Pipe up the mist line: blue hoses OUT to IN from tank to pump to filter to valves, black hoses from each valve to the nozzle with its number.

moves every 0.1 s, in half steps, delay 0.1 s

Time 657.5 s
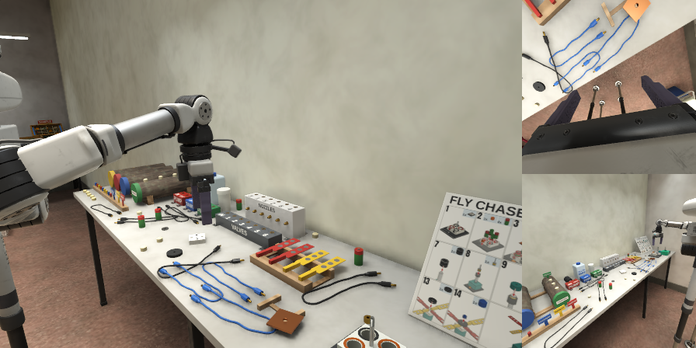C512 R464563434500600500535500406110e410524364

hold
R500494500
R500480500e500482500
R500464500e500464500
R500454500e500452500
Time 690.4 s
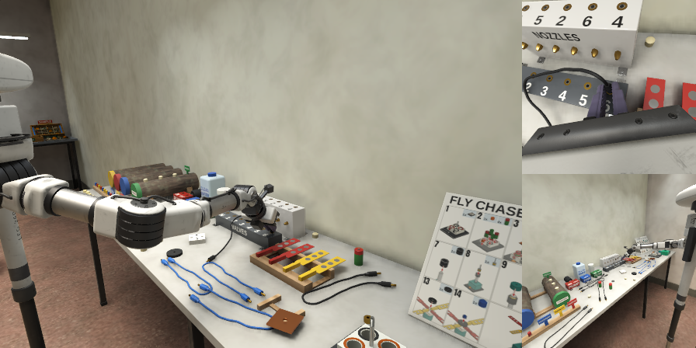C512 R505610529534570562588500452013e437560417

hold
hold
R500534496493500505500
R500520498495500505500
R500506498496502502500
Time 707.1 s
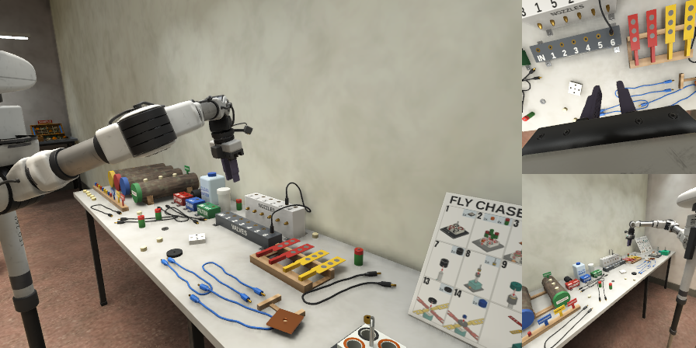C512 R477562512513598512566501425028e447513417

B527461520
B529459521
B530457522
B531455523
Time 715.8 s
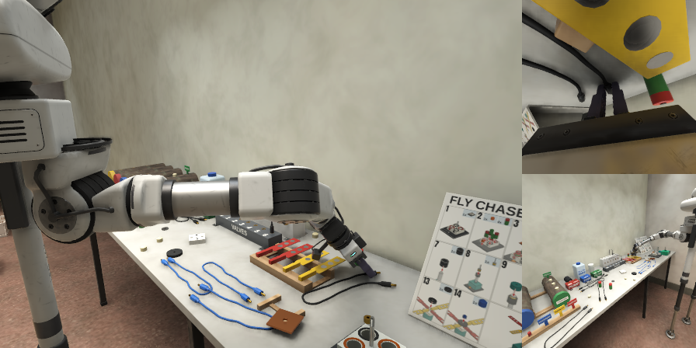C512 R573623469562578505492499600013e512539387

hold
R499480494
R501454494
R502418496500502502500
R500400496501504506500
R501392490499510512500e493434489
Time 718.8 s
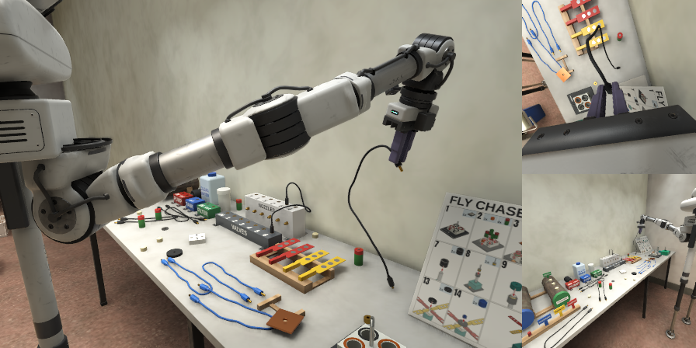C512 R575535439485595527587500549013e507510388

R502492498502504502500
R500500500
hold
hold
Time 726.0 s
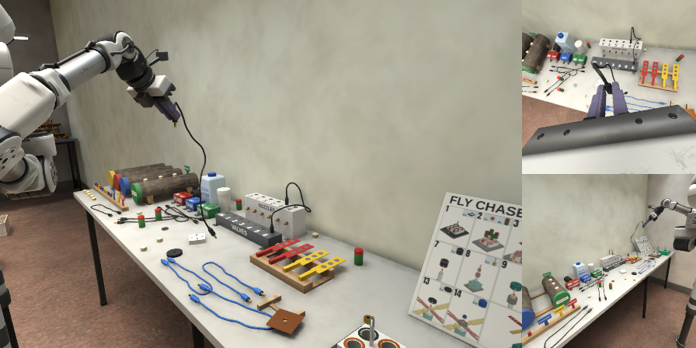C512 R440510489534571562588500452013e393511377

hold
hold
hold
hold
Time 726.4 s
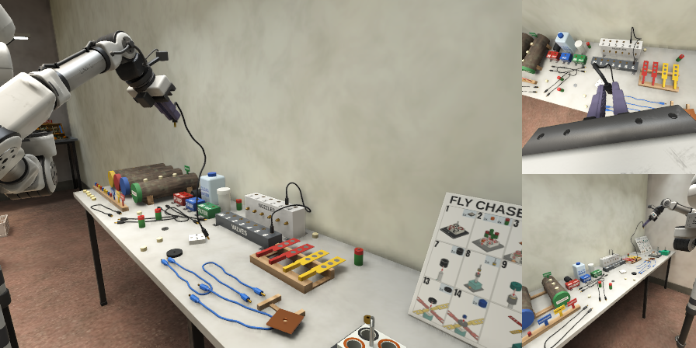C512 R440510489534571562588500452013e393511377

hold
hold
hold
hold
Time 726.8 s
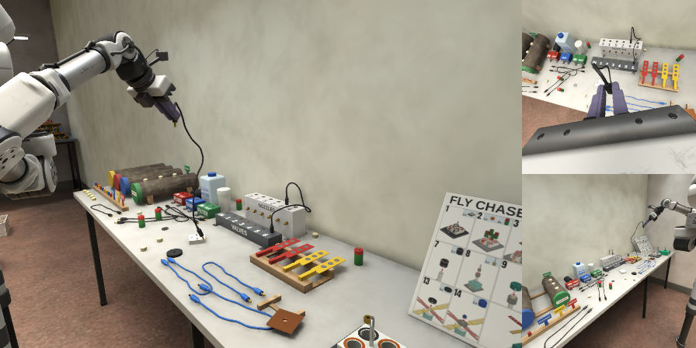C512 R440510489534571562588500452013e393511377

hold
hold
hold
hold
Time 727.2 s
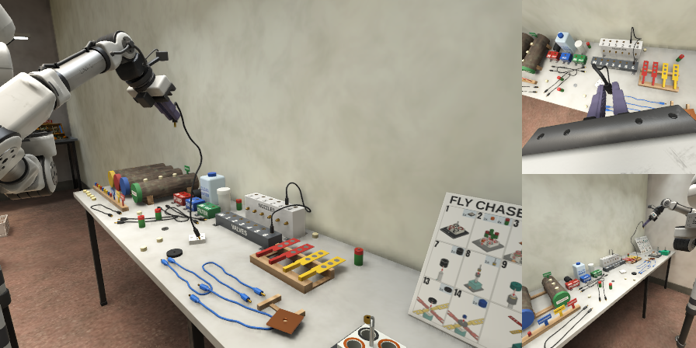C512 R440510489534571562588500452013e393511377

hold
hold
hold
hold
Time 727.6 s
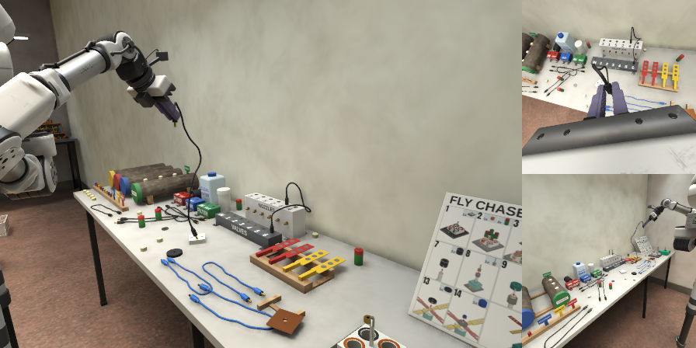C512 R440510489534571562588500452013e393511377

hold
hold
hold
R500520500
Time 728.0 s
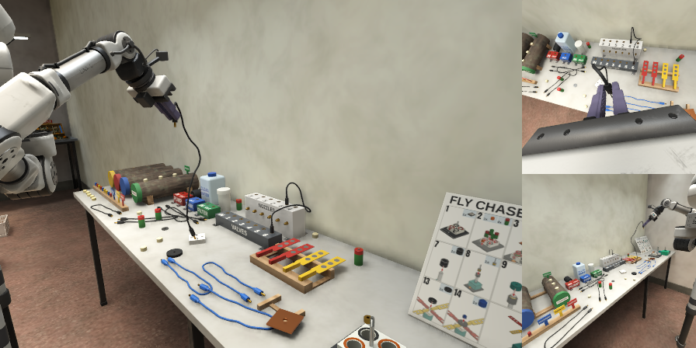C512 R440510489534571562588500452013e393511377

R500544500
R500574498e490538483
R502594500500502500500e486542480
R509606505e492546483
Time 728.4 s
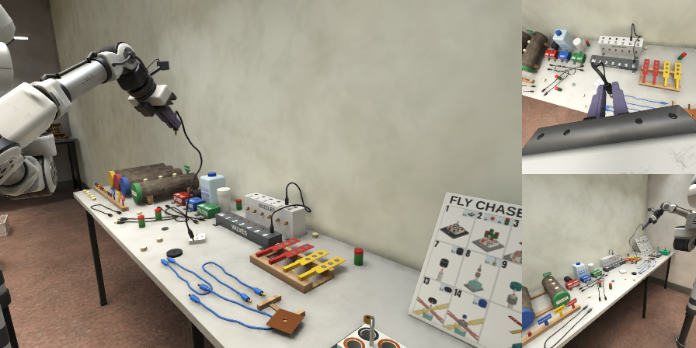C512 R440520489534571562588500452013e391517374

R518608514e505542491
R535602528502500500500e520530502
R551592542502500498500
R562582551504500498500
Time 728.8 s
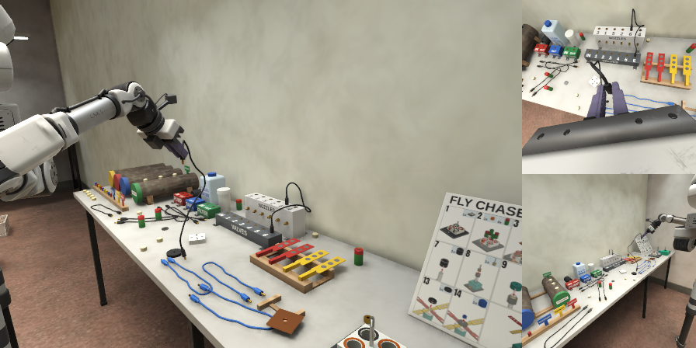C512 R445541493534570563588501452013e395524375

R567576557504500498500
R569574556504502498500e569522540
R569576556504502496500e568524547
R569576556e566532547
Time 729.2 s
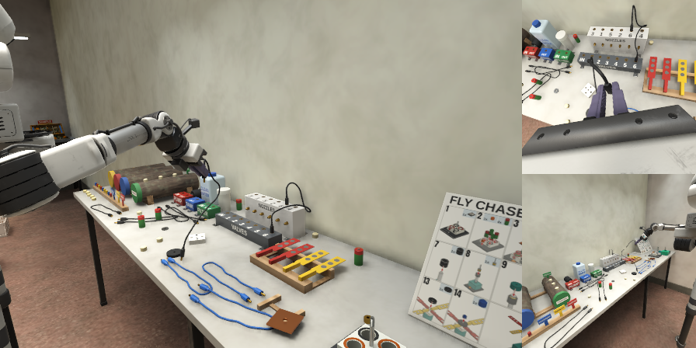C512 R458557504535568564588500452013e409529382

R571576558504500498500e564538549
R571574558504500498500e560542551
R571574556506502497500e554548552
R569574556504502498500
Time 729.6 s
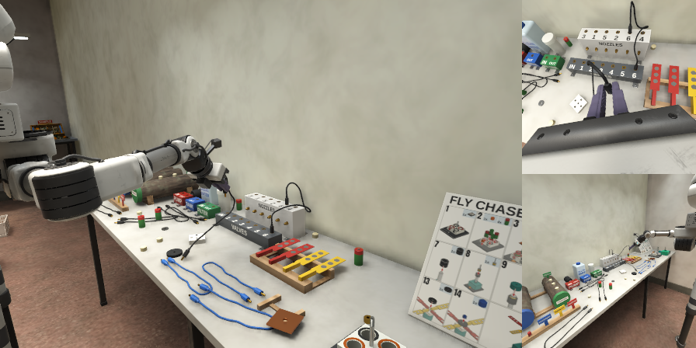C512 R472573516536566566588500452013e422538393

R571574556504502498500
R571574556504500498500
R571574556504500498500e540550564
R567570553e536542564
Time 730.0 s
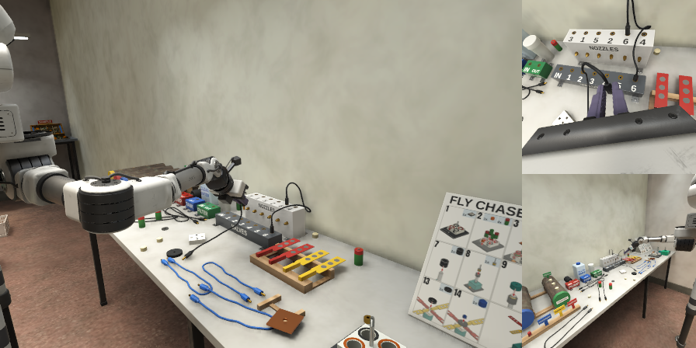C512 R485588527537563568588500452013e431549405

R560564549502502498500e531534563
R549552539
R537536528
R524516513
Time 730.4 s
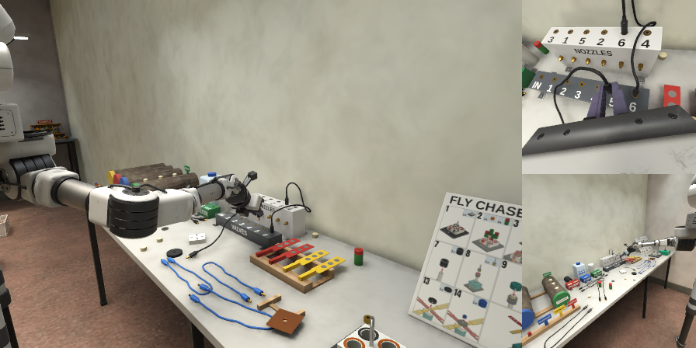C512 R496600537538562569588500452013e436555415

hold
R502500500
hold
hold
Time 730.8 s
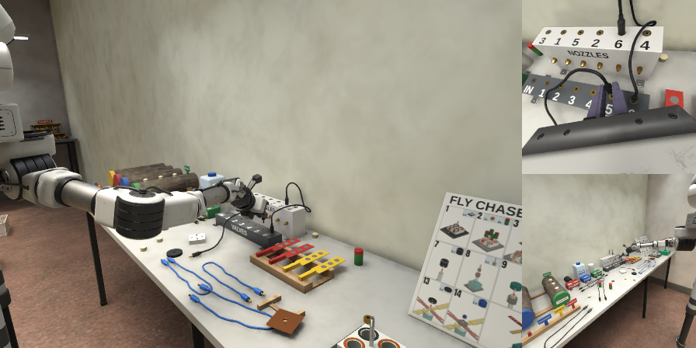C512 R498602538538562569587500452013e436555417

hold
hold
R498512500
R498522502502500500500
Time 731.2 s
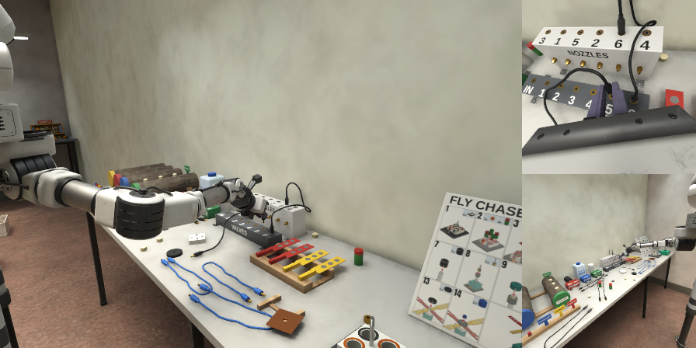C512 R498602538538562569587500452013e436556417

R498526502
R500520500
R500514500
R500510500
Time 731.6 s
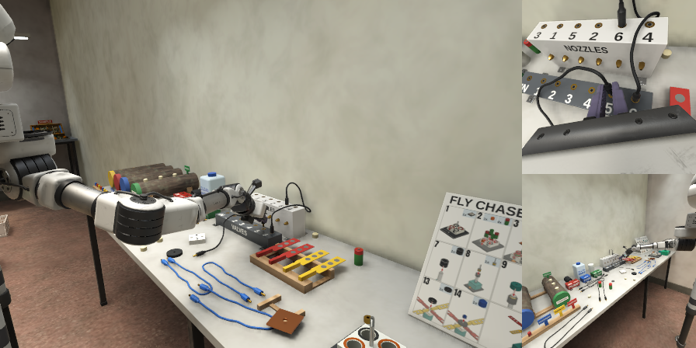C512 R498606538538561569587501452013e435559417

R500510500
R500510500
R500510500
R500512500
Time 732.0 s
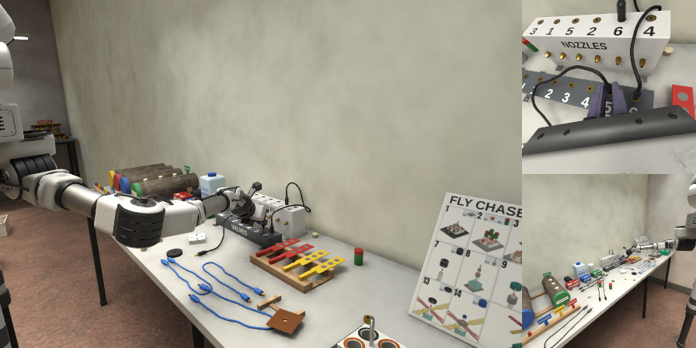C512 R498608538538561569587500452013e435560417

R500512500498500502500
hold
hold
R500522498496500502500
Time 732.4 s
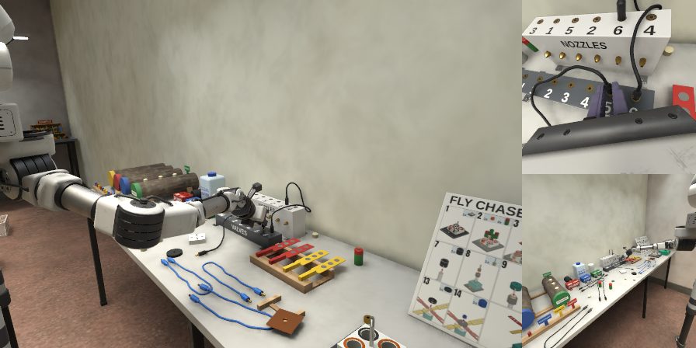C512 R498608538538561570588501452013e435560417

R498534498494500503500e503500506
R500542498493500505500
R498548498491500505500
R498554498489500507500
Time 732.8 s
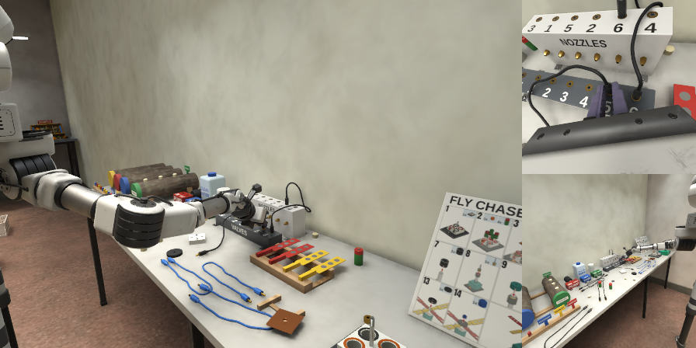C512 R498610538538561570588500452013e435560418

R498558498
hold
hold
R498534498491502507500
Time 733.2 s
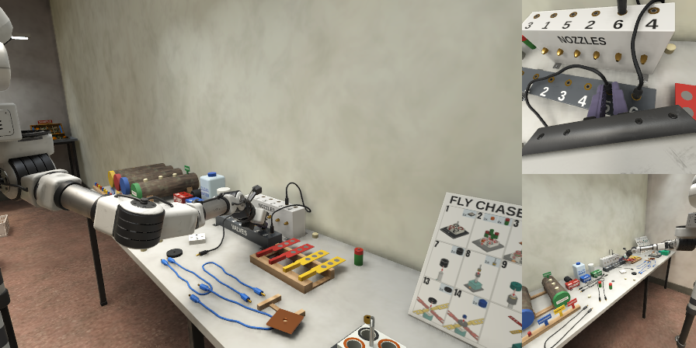C512 R498611538538561570588500452013e435561418

R498518498495502505500
R498508498
R498500500498500502500
R500498500
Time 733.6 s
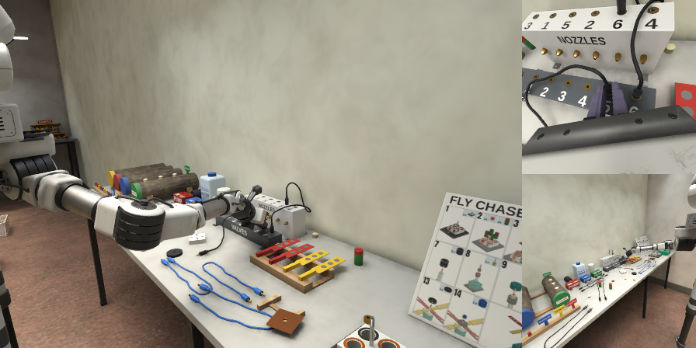C512 R498611538538562569587500452013e435561417

hold
hold
R498498498500500500515
R498500498
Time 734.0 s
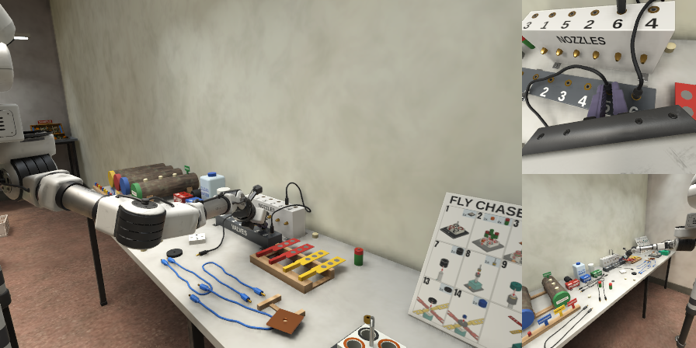C512 R498611538538562569588500452013e435561418

hold
hold
hold
R500498498500500500504
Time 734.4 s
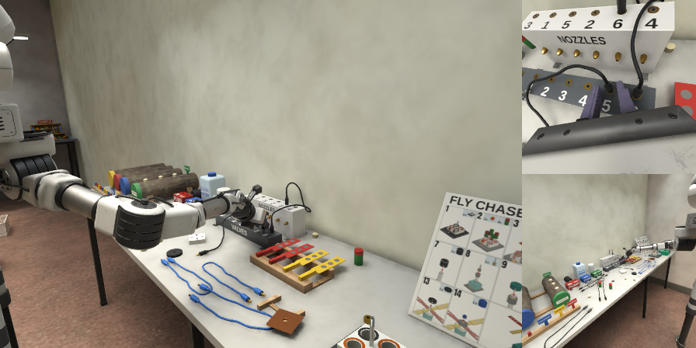C512 R498611538538562569588500452028e435561417

R492486487
R485474474498500500500e493476473
R475464459491502505500
R467460456481504510500
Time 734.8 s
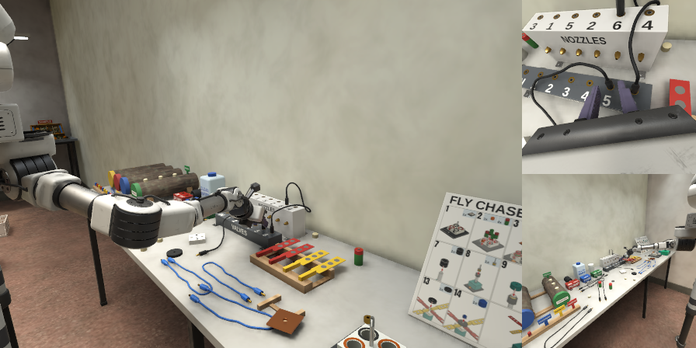C512 R495606533537564567587500451032e434556413

R465466462474508515500
R467478476468508518500
R468488484466508522500e522432534
R468494488466508522500
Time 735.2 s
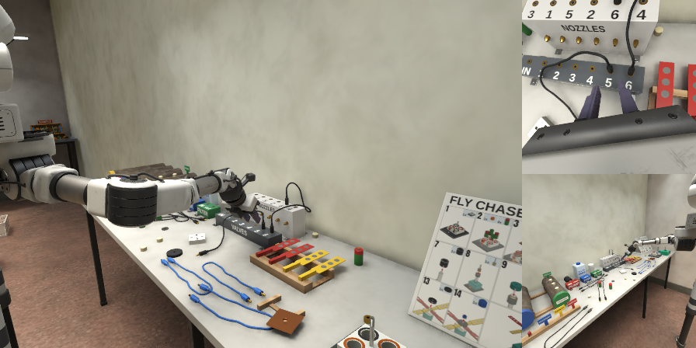C512 R488601527532580550585500447032e436543414

R469496490466508522500
R467498492466508522500
R465498494469508524500e518454554
R465498494469510524500e517458556
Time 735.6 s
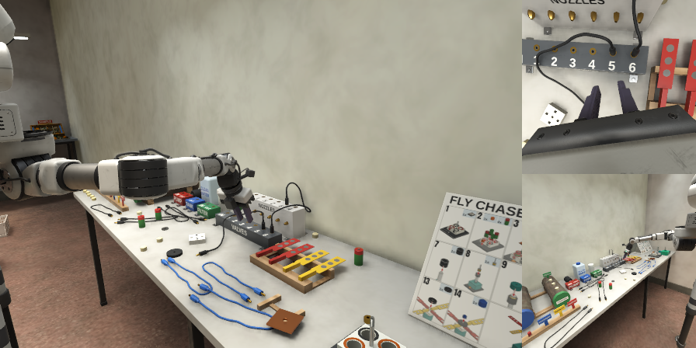C512 R481601525521593529581500442032e440534423

R465498494469510524500
R465500494469508524500
R467500494469508524500
R465500494469508526500
